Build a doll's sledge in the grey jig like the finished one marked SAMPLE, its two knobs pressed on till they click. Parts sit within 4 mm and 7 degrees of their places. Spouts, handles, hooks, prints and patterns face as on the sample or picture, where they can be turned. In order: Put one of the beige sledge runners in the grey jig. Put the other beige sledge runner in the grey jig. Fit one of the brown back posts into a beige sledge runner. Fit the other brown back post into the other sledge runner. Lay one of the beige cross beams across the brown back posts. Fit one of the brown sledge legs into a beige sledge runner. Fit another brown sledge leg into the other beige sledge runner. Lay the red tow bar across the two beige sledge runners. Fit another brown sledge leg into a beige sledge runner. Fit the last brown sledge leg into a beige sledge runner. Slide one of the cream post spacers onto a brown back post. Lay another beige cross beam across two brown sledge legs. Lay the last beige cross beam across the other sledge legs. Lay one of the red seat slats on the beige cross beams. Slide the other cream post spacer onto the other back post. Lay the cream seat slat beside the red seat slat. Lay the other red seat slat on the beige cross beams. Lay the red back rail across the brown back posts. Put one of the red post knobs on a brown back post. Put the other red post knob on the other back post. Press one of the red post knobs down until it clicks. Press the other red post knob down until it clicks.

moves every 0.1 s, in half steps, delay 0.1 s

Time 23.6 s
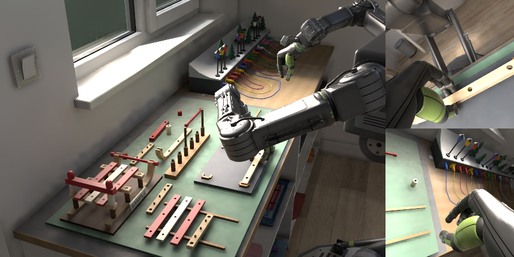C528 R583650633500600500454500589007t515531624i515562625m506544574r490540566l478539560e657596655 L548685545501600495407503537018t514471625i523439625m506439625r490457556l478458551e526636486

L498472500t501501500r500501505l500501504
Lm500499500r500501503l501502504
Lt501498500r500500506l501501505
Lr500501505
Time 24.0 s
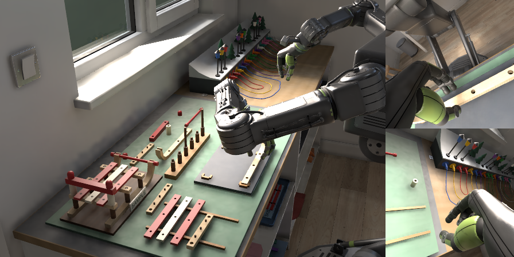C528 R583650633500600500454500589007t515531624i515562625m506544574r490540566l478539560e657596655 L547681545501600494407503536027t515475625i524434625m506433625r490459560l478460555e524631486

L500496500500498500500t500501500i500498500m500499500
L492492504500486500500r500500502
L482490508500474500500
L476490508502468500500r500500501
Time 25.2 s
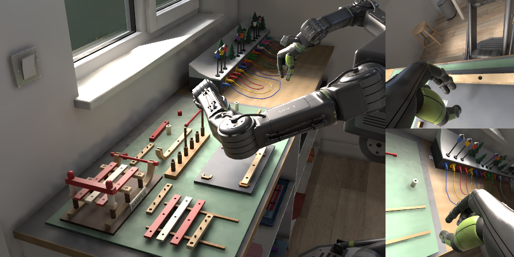C528 R583649632500600500454500589007t515531624i515562625m506544574r490540566l478539560e657596655 L534678551504600497402503478028t515475625i524432625m507432625r490460566l479461559e525630479

L474492511502464502500
L474494511500466500500
L474492509500466500500
L474492509500464502500
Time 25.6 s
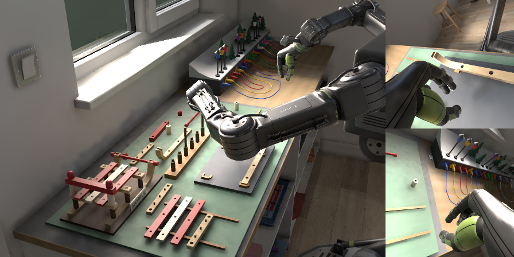C528 R583649632500600500454500589007t515531624i515562625m506544574r490540566l478539560e657596655 L528677553504600498412503453028t515475625i524432625m507432625r490460566l479461559e525629475

L474492511502464502500
L474492511502464502500
L474492511500464502500
L476492512500464500500
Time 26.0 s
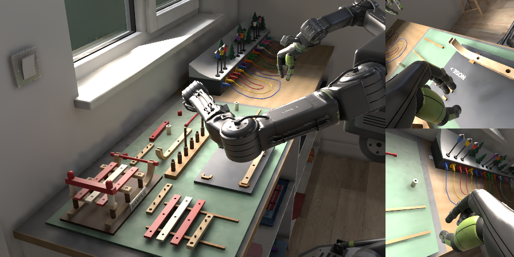C528 R583650632500600500454500589007t515531624i515562625m506544574r490540566l478539560e657596655 L522675556504600500429502430028t515475625i524432625m507432625r490460566l479461559e526628472

L474492509500464500500e500490488
L474494509500464502500e500488488
L474492511500464502500
L476492512500464502500
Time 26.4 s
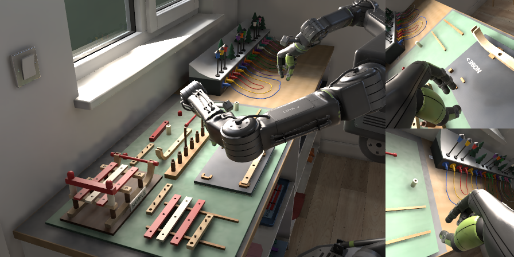C528 R583650632500600500454500589007t515531624i515562625m506544574r490540566l478539560e657596655 L516674559503600500451502413028t515475625i524432625m507432625r490460566l479461559e526626469

L474492511500464502500
L474494511500464502500
L474494511502464502500
L476492512502466502500
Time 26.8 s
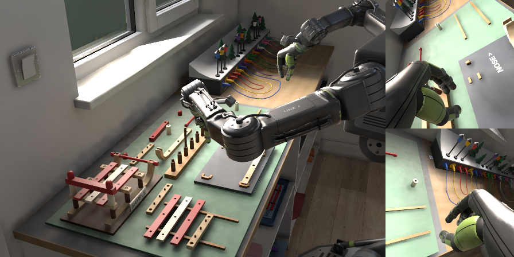C528 R583649632500600500454500589007t515531624i515562625m506544574r490540566l478539560e657596655 L510673562502600501477501403028t515475625i524432625m507432625r490460566l479461559e526625468

L476490512500466500500
L474492511500464500500
L474492511500464502500
L476492512500464502500
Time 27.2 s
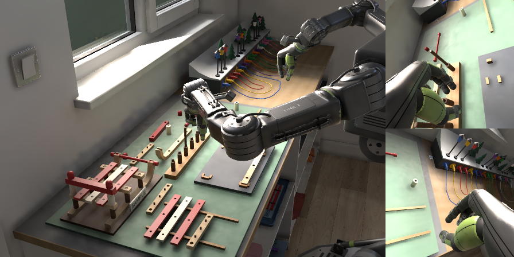C528 R583649632500600500454500589007t515531624i515562625m506544574r490540566l478539560e657596655 L503672565502600502504502400028t515475625i524432625m507432625r490460566l479461559e526624468

L476492512500464500500e494490512
L474492511500464500500
L474492511498464502500
L476492512498464502500
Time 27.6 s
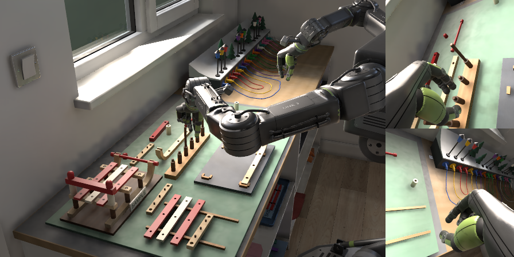C528 R583650632500600500454500589007t515531624i515562625m506544574r490540566l478539560e657596655 L497671567501600502531501405028t515475625i524432625m507432625r490460566l479461559e525623470

L476492512500464500500
L474494509500462500500
L474492511500464500500
L474492511500464500500
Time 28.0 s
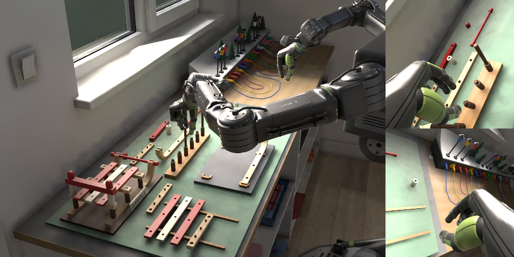C528 R583649632500600500454500589007t515531624i515562625m506544574r490540566l478539560e657596655 L491670570500600501557501418028t515475625i524432625m507432625r490460566l479461559e524623475

L476492512500464502500
L476492512498464502500
L476494512498464500500
L476506512500464500500
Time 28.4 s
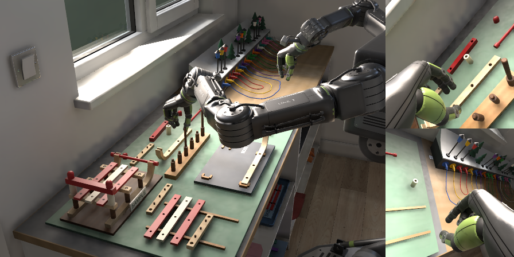C528 R583649632500600500454500589007t515531624i515562625m506544574r490540566l478539560e657596655 L485668573500600501577501436028t515475625i524432625m507432625r490460566l479461559e523623482

L476520512500466500500
L482546508498474500500e501512534
L488566504498484502500
L496558500500492502500
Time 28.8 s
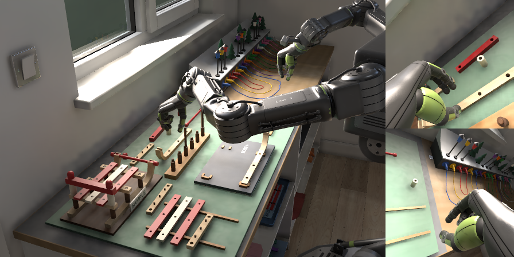C528 R583650633500600500454500589007t515531624i515562625m506544574r490540566l478539560e657596655 L480674576500600500590500457028t515475625i524432625m507432625r490460566l479461559e523625490

L502540500
L500518498
hold
hold
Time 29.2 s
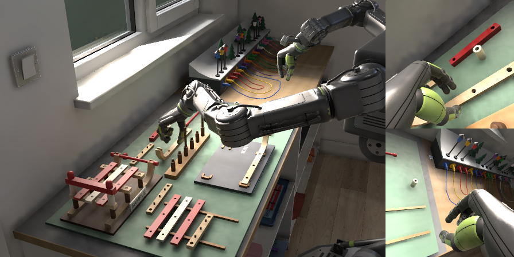C528 R583649632500600500454500589007t515531624i515562625m506544574r490540566l478539560e657596655 L479684576500600500592500460028t515475625i524432625m507432625r490460566l479461559e524629491

hold
L504510500
L504522500t500493500i500505500m500505500
L504524498
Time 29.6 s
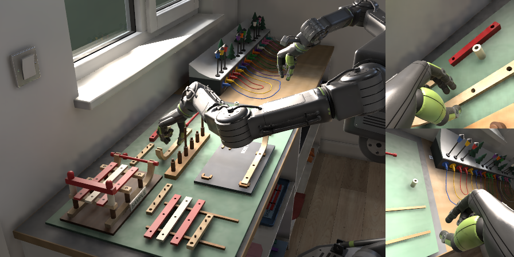C528 R583649633500600500454500589007t515531624i515562625m506544574r490540566l478539560e657596655 L479685576500600500592500460028t515475625i524432625m507432625r490460566l479461559e524630491

L502518498i500505500m500505500
L502510500t500494500i500506500m500505500
Lt500497500i500505500m500505500
Lt500499500m499500500
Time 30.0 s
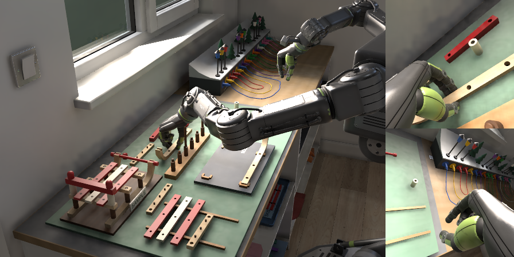C528 R583649633500600500454500589007t515531624i515562625m506544574r490540566l478539560e657596655 L479689576500600500592500460016t515468625i524438626m507438626r490460566l479461559e524632492

Lt501491497i499503498m500503498r500500499
Lt502483494i499506497m499506497r500500497l500499498
L502496498t503477492i498509497m500509496l501500497
L500478498t502479492i499510497r500500497l501500497
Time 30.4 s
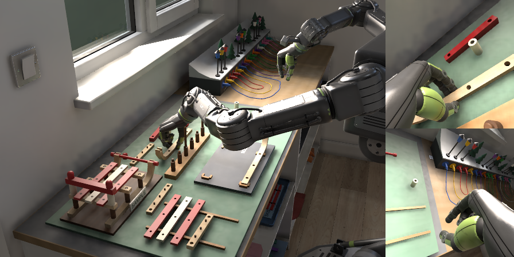C528 R583650633500600500454500589007t515531624i515562625m506544574r490540566l478539560e657596655 L479689576500600500592500460014t515467624i524438625m506438625r490460564l479461558e524632492

L500456500m500510496r500500497l501500497
L502430500t502481493m499510496r500500497
L502410500i498511496r500500497l500500498e490462498
L502398498r500500497l500500498e488452500
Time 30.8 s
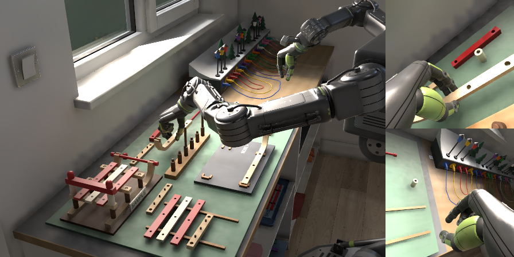C528 R583650633500600500454500589007t515531624i515562625m506544574r490540566l478539560e657596655 L479678576500600500592501460013t515466624i524438626m507438625r490460561l479461555e524629491

L502392500500502498500e490452502
L506394498500510498500r500499498l500499498e492454498
L510404496500520498500
L512438492498526498500
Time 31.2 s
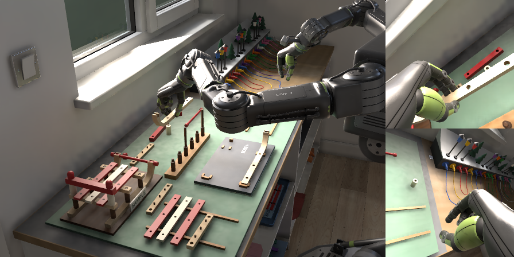C528 R583649633500600500454500589007t515531624i515562625m506544574r490540566l478539560e657596655 L480655576500600500590500455013t515466624i524439625m506439625r490460558l479460552e521618490

L516472492498532498500i498510497r499499499l500499499
L516494494500534498500
L516502492500534498500
L516504492498534500500r500499499l500499499
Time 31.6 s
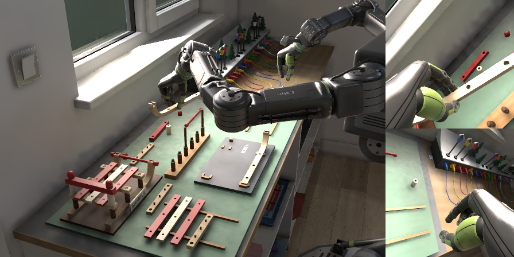C528 R583650632500600500454500589007t515531624i515562625m506544574r490540566l478539560e657596655 L483650574502600499576498435013t515466624i524439626m506439625r490459557l478459551e521615486

L516504492498534500500
L518504494500534498500
L516504492500532498500
L516504492498532498500
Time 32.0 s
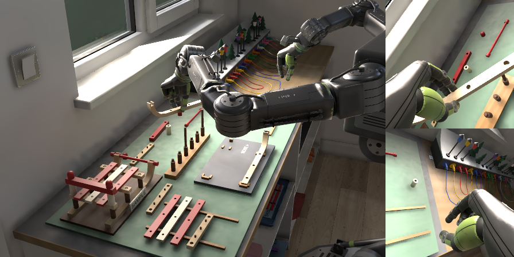C528 R583650633500600500454500589007t515531624i515562625m506544574r490540566l478539560e657596655 L486652573502600497557497418013t515466624i524439626m506439625r490458556l478458551e522617482

L518504492498534498500
L518504492498534498500
L516504492498534500500
L516504492498534500500
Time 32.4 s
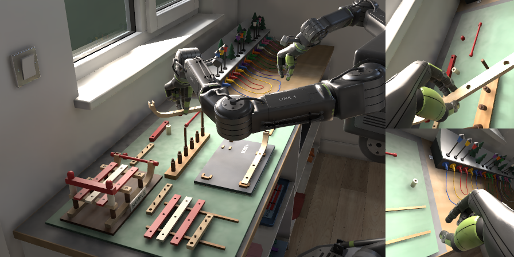C528 R583649632500600500454500589007t515531624i515562625m506544574r490540566l478539560e657596655 L490653571502600495534495406013t515466624i524439626m506439625r490458556l478458551e522618480

L518502494498534500500
L518502494498534500500e500498502
L516504492498532500500
L516504492498532500500
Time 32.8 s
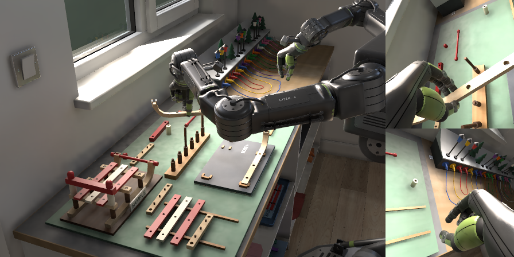C528 R583649633500600500454500589007t515531624i515562625m506544574r490540566l478539560e657596655 L493654569500600493508493401013t515466624i524439626m506439625r490458556l478458551e522618480

L518504494498534500500
L518504492496534500500
L518504492496534500500
L518504492498534500500
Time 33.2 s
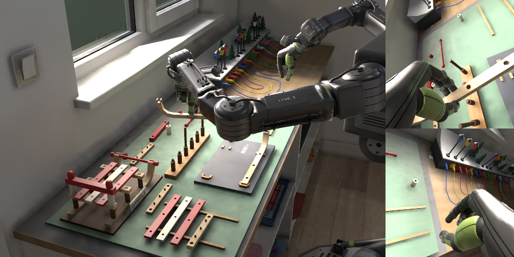C528 R583650632500600500454500589007t515531624i515562625m506544574r490540566l478539560e657596655 L496656568498600491482491402013t515466624i524439626m506439625r490458556l478458551e522619482

L518504494498532500500
L512500496498518500500t501481493i498511496r500499500
L504498498500506500500
hold
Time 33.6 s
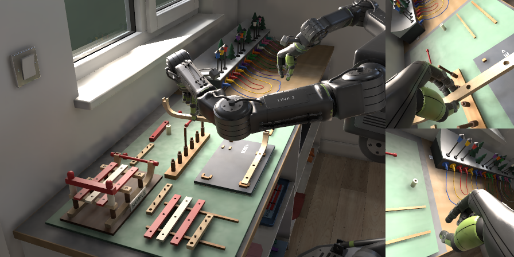C528 R583650633500600500454500589007t515531624i515562625m506544574r490540566l478539560e657596655 L499657567497599490465490407013t515466624i523439625m506439625r490458556l478458551e522620484

hold
L510500496498514500500
L516502494498528502500
L518504494498534502500
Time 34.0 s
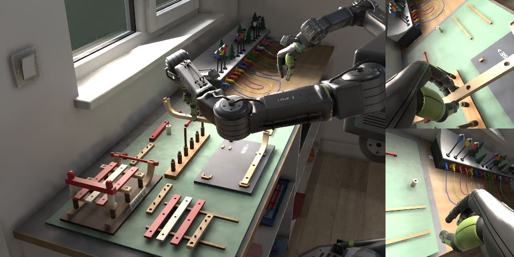C528 R583649632500600500454500589007t515531624i515562625m506544574r490540566l478539560e657596655 L500657566496599490457489410013t514466624i523439625m506439625r490457556l478458551e522620485

L518504492498534500500
L518504492498534500500
L518502492498534502500e498492514
L518504492498534502500
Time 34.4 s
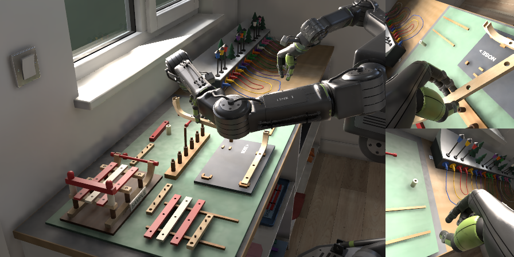C528 R583650633500600500454500589007t515531624i515562625m506544574r490540566l478539560e657596655 L503659565492599490436488424013t514466624i523439625m506439625r490457556l478458551e522621487

L518504492498532502500
L518504492498532502500
L518504492498534502500
L518504490498534502500
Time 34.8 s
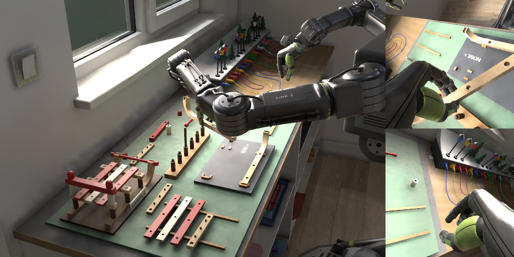C528 R583650633500600500454500589007t515531624i515562625m506544574r490540566l478539560e657596655 L507660563488599492419486443013t514466624i523439625m506439625r490457556l478458551e522620490

L518504490500534502500
L518504492500534502500
L518504492498534502500
L518504492498534502500
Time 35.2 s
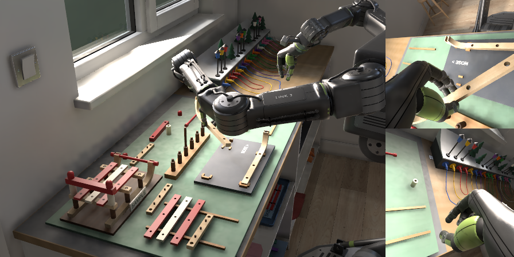C528 R583650632500600500454500589007t515531624i515562625m506544574r490540566l478539560e657596655 L510661562485599495407484467013t514466624i523439625m506439625r490457556l478458551e522621492

L518504492500532502500
L518504492500532502500
L518504490498534502500
L518504490500534502500e498494508
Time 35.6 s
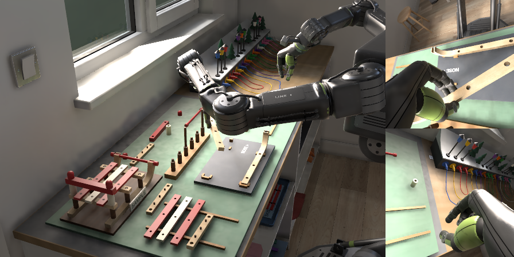C528 R583650633500600500454500589007t515531624i515562625m506544574r490540566l478539560e657596655 L514663560482598498402482492013t514466624i523439625m506439625r490457556l478458551e522621493

L518504492500534502500e498486502
L516502492500532502500e498482500
L516504492500534502500e498486504
L516516490500534502500e500494500
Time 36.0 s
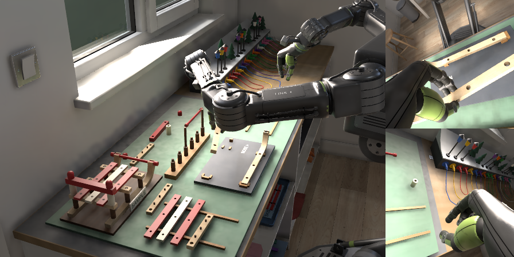C528 R583649633500600500454500589007t515531624i515562625m506544574r490540566l478539560e657596655 L517664558481598503403481517013t514466624i523439625m506439625r490457556l478458551e522619494

L516530490500532502500e500496500
L512552492500524502500e502510500
L508570496502514500500e504526502
L504562498500506500500
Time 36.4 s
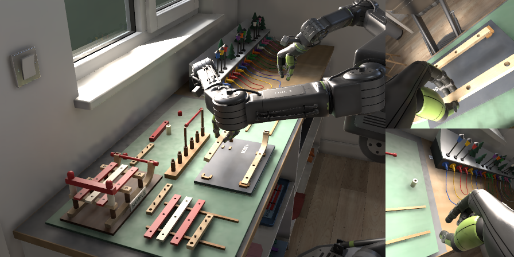C528 R583650633500600500454500589007t515531624i515562625m506544574r490540566l478539560e657596655 L520673557481598507410479537013t514466624i523439625m506439625r490457556l478458551e522619494

L502542498500502500500
L502518498
hold
hold
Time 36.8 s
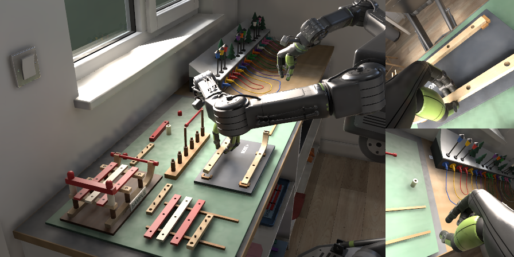C528 R583650633500600500454500589007t515531624i515562625m506544574r490540566l478539560e657596655 L520682557481598508410480539013t514466624i523439625m506439625r490457556l478458551e522623494

hold
L500502500
L498506500500500498500
L498510498498498496500
L500508498498498496500
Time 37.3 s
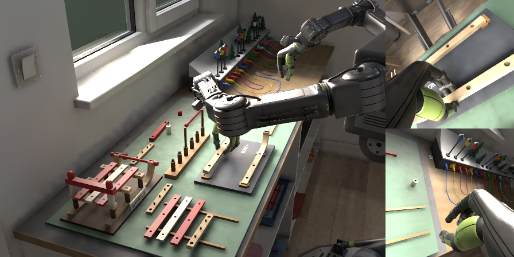C528 R583650633500600500454500589007t515531624i515562625m506544574r490540566l478539560e657596655 L520682557482598508410480539013t514466624i523439625m506439625r490457556l478458551e522624495

L502506496
L504504496500500498500
L504502496498500498500
L502500498498500496500
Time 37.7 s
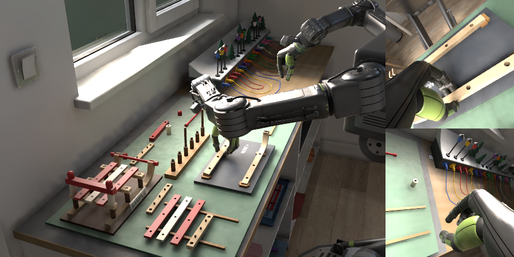C528 R583650633500600500454500589007t515531624i515562625m506544574r490540566l478539560e657596655 L520684556484599507409483538013t514466624i523439625m506439625r490457556l478458551e523625495

L500500498498500492500
L500500500496500490500
L500500500496500490500
L498498500496500488500
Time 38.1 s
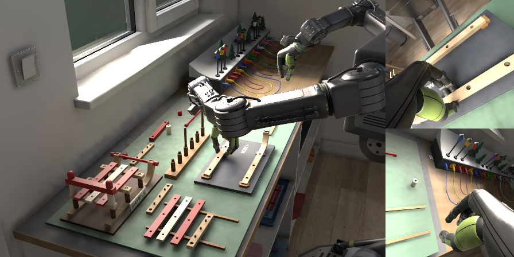C528 R583650633500600500454500589007t515531624i515562625m506544574r490540566l478539560e657596655 L520685556490599504408489539013t514467624i523439625m506439625r490457556l478458551e523625497

L498500500494500488500
L498500502494500490500
L498500500496500490500
L498500500496500492500
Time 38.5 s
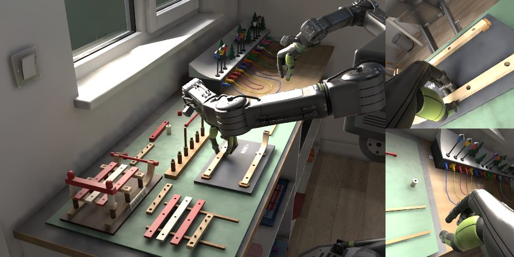C528 R583650633500600500454500589007t515531624i515562625m506544574r490540566l478539560e657596655 L519685556498600500408498539013t514467624i523439625m506439625r490457556l478458551e524626501

L500500500498500496500
hold
hold
R490498506500506502500 Lt501486496i499508498m500508497
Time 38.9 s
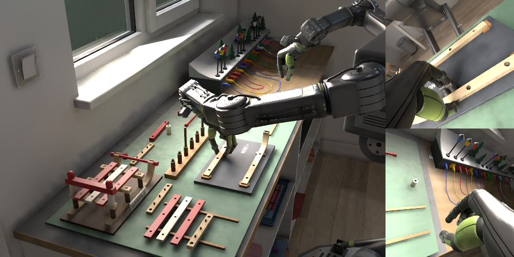C528 R583650633500600500454500589007t515531624i515562625m506544574r490540566l478539560e657596655 L519686557502600499408503539013t514467624i523439625m506439625r490457556l478458551e524627503

R478500516498514502500 L502498496t500495499i500503499m500503499
R466500523498522504500 Lt500501500i500499500m500499500
R455500529498530506500 L502496498t500503500i500497500m500497500
R447500535498534508500 L502486498500496500500t500505500i500495500m500495500
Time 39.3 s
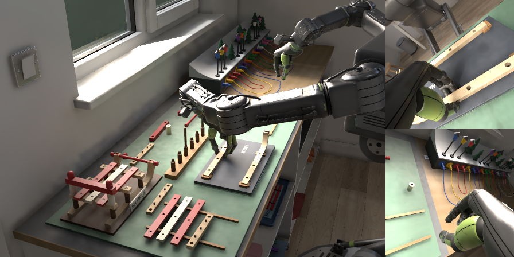C528 R578650636498600499463500593007t515531624i515562625m506544574r490540566l478539560e653597654 L519686556502600499408503539015t514468625i523438625m506438625r490457556l478458551e524627503

R443500539498536508500 L500472496500490500500t500499500i499500500m500500499e492478492
R445502539500536508500 L498464492500482500500t500505500i500496500m500496500r500501501l500501501
R445502537500536510500 L498464486500474500500t501504500r500502504
R449500533502532510500 L498464486500468500500r500501504l501502505
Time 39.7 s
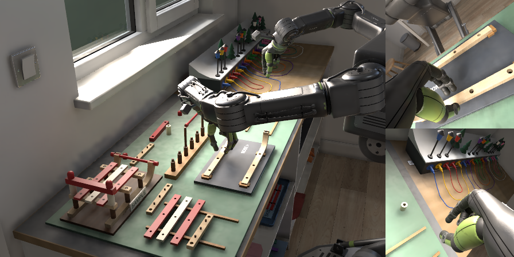C528 R566651645493600499489501599007t515531624i515562625m506544574r490540566l478539560e642598652 L519681556502600499405503532020t514470625i523436625m506435625r490457556l478458551e523624500

R455500529502528506500 L496462486500466500500r500501507l501501504
R468500521500522504500 L496460484500464502500l501502504
R480498514500514504500 L498460484502464502500r500501505l500501505
R492498508502506504500 L498458486502464500500r500500502
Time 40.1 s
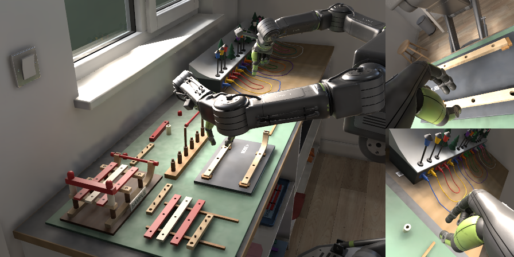C528 R556651652488599501511500599007t515531624i515562625m506544574r490540566l478539560e632599648 L518673553502600499400502506028t515475625i523432625m506432625r490459563l479460555e522621491

R500498502502502502500 L498458486500464500500r500500502
L498460486500466500500e501480462
L496462486500466500500
L496460486500464502500
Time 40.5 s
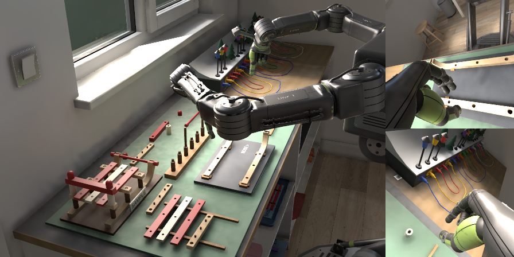C528 R554651653487599502514500599007t515531624i515562625m506544574r490540566l478539560e631599647 L517664549501600500402501479028t515475625i523432625m506432625r490460566l478461559e522618480

L498460486500464502500
L498460486500466500500
L498462486500466500500
L498464488500468500500
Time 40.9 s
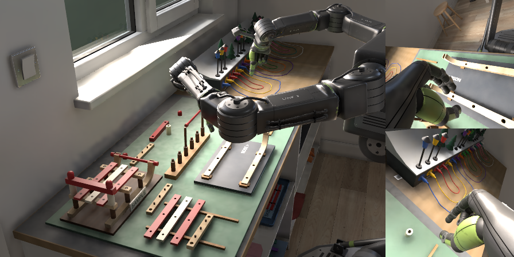C528 R554651653487599502514500599007t515531624i515562625m506544574r490540566l478539560e631599647 L516656546500600500411500454028t515475625i523432625m506432625r490460566l478461559e523614471

L498466490500472502500
L500474492500480502500
L500484494500486500500
L502492498
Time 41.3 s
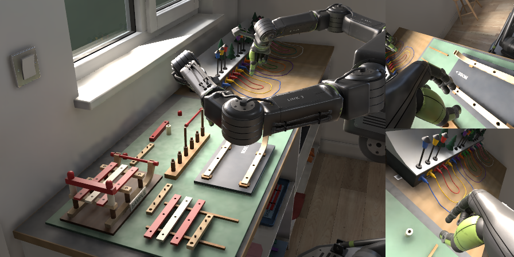C528 R554651653487599502514500599007t515531624i515562625m506544574r490540566l478539560e631599647 L515650544499600500423500436028t515475625i523432625m506432625r490460566l478461559e525612464

L502496500
hold
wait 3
R504498502
L504498500
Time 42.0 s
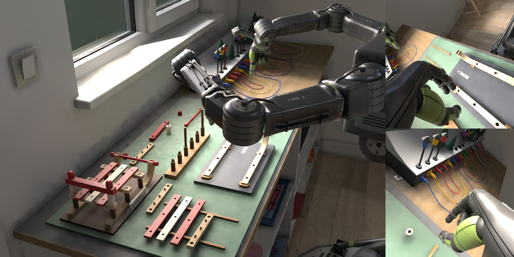C528 R554651653487599502514500599007t515531624i515562625m506544574r490540566l478539560e631599647 L515649544500600500425500434028t515475625i523432625m506432625r490460566l478461559e525612463

hold
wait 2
B500500504
B500500514
B500500528
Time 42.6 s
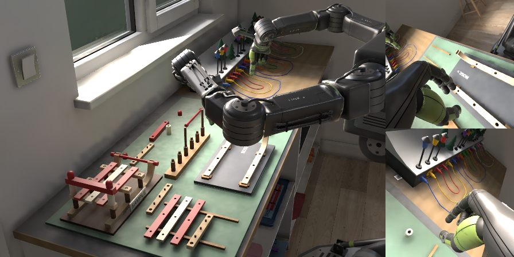C528 R554651653487599502514500599007t515531624i515562625m506544574r490540566l478539560e630599647 L515649543500600500425500434028t515475625i523432625m506432625r490460566l478461559e526612463

B501501542
B501501553
B501501562
B500501568
